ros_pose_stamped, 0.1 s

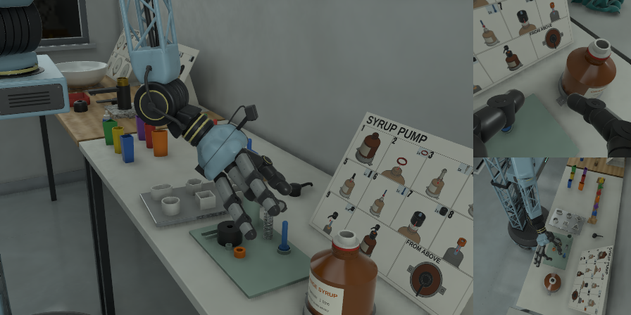R 473 -532 184, 61 -51 -61, -62 -78 2, 51, tips 0 -46 176, 30 124 157, 0 28 178, -30 125 157. Camera 40 -1246 576, 41 84 -36, 90 -44 0
pose: {position: {x: 0.4734, y: -0.5316, z: 0.1839}, orientation: {x: 0.848, y: -0.292, z: 0.415, w: 0.155}}
gripper: {position: 0.0514}
thumb: {thumb_x: 0.0000, thumb_y: -0.0462, thumb_z: 0.1760}
index: {index_x: 0.0303, index_y: 0.1244, index_z: 0.1569}
middle: {middle_x: 0.0000, middle_y: 0.0285, middle_z: 0.1781}
ring: {ring_x: -0.0303, ring_y: 0.1246, ring_z: 0.1567}

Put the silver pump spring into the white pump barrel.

pose: {position: {x: 0.4705, y: -0.5150, z: 0.1787}, orientation: {x: 0.861, y: -0.257, z: 0.418, w: 0.132}}
gripper: {position: 0.0378}
thumb: {thumb_x: 0.0000, thumb_y: -0.0342, thumb_z: 0.1760}
index: {index_x: 0.0303, index_y: 0.1246, index_z: 0.1567}
middle: {middle_x: 0.0000, middle_y: 0.0257, middle_z: 0.1781}
ring: {ring_x: -0.0303, ring_y: 0.1239, ring_z: 0.1569}
